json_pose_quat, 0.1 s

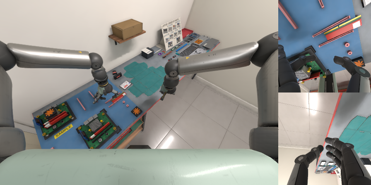R 539 -212 130, 36 -21 -91, 50 86 0, 5, tips 0 -12 145, 23 10 146, 0 11 147, -23 11 146. L 492 220 111, -9 1 -100, 22 -98 -3, 44, tips 0 32 129, 23 -103 129, 0 -30 131, -23 -101 130. Base. Head 0 54. Camera 129 0 691, 58 0 -81, 0 -100 0
{"right": {"position": [0.539, -0.212, 0.130], "rotation": [0.205, 0.254, 0.944, -0.055], "gripper": 0.005, "thumb": [0.000, -0.012, 0.145], "index": [0.023, 0.010, 0.146], "middle": [0.000, 0.011, 0.147], "ring": [-0.023, 0.011, 0.146]}, "left": {"position": [0.492, 0.220, 0.111], "rotation": [0.011, -0.993, -0.109, 0.042], "gripper": 0.044, "thumb": [0.000, 0.032, 0.129], "index": [0.023, -0.103, 0.129], "middle": [0.000, -0.030, 0.131], "ring": [-0.023, -0.101, 0.130]}, "base": [0.000, 0.000, 0.000], "head": [-0.001, 0.944]}

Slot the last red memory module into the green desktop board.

{"right": {"index": [0.023, 0.011, 0.147]}, "left": {"position": [0.531, 0.193, 0.105], "rotation": [0.019, -0.996, 0.083, 0.025], "thumb": [0.000, 0.032, 0.130], "ring": [-0.023, -0.103, 0.129]}}
